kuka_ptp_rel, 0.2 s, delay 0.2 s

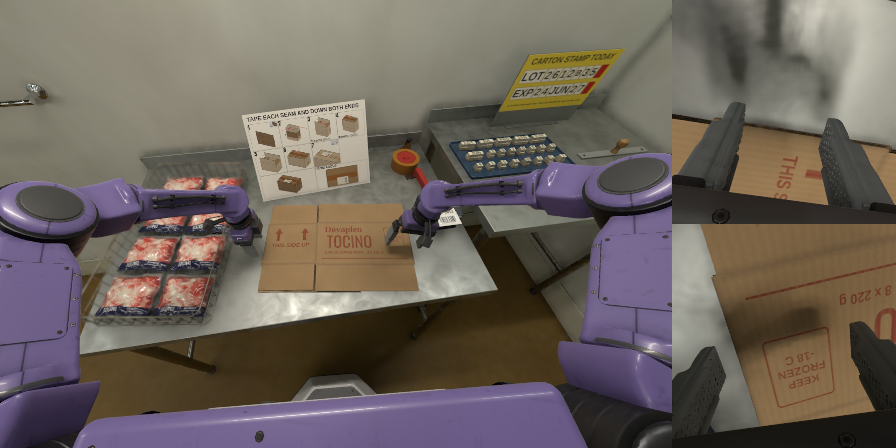R joints 107 36 32 87 -40 -45 38, 531 -246 57, 1 21 -98, 6 98 21, 94. L joints 100 26 37 76 -46 -53 -47, 562 220 41, 0 -5 -100, 100 -7 0, 57. Torso joints 826. Base. Head -4 54. Camera 123 -5 732, 59 -4 -81, -7 -100 0

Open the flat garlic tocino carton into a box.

R: PTP_REL {A1 -2.35, A2 -0.94, A3 0.25, A4 -1.51, A5 -0.35, A6 1.51, A7 -0.70}
L: PTP_REL {A1 -1.93, A2 -0.78, A3 0.24, A4 -1.44, A5 -0.66, A6 0.99, A7 -0.22}
